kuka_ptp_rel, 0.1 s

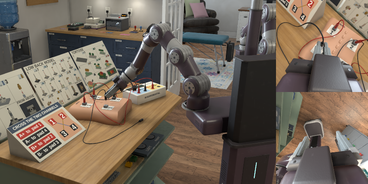R joints 8 3 -1 124 0 54 -8, 345 -228 1053, 0 0 -100, 0 -100 0, 94. L joints 31 39 4 106 -90 39 136, 413 561 945, 3 74 -67, 100 -3 0, 12. Torso joints 671. Base. Camera -1280 808 1600, 91 -23 -35, -24 -97 0

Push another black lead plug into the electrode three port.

L: PTP_REL {A1 0.05, A2 0.36, A3 0.33, A4 -0.21, A5 -0.64, A6 -0.02, A7 0.77}
L: GRIP(0.0)
